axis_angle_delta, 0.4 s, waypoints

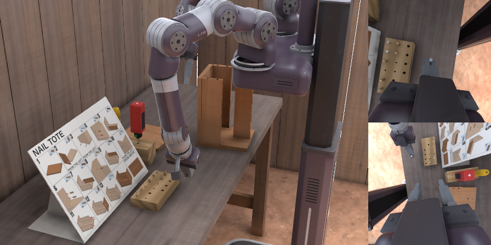R 319 150 1085, -3 43 -90, 100 6 0, 46. L 213 326 853, 0 -51 -86, -100 1 -1, 3. Base. Camera -281 1610 1663, 33 -84 -42, -93 -37 0

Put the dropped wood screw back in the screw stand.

right position: -0.1 0.0 0.0
left position: 0.0 0.0 0.0; rotation: 0.91 -0.33 0.25 0.1; gripper: 0.0
base: 0.1 7.3 -0.2
